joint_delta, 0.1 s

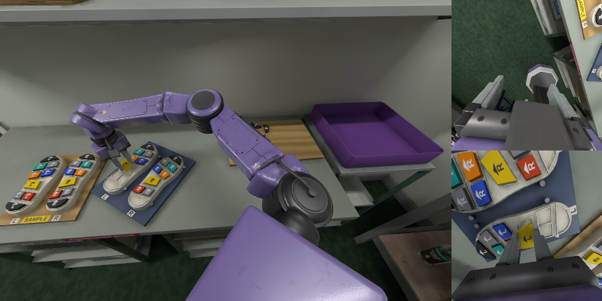R joints 101 22 71 62 76 99 -171, 627 -148 919, 0 0 -100, 4 100 0, 29. L joints 152 52 44 92 -16 -120 69, 485 332 1131, 0 0 -100, 0 -100 0, 94. Torso joints 704. Base. Head -54 48. Camera 97 -64 1417, 39 -54 -75, -81 -59 0

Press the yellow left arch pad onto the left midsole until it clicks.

R497500500500499496503471 B500500500
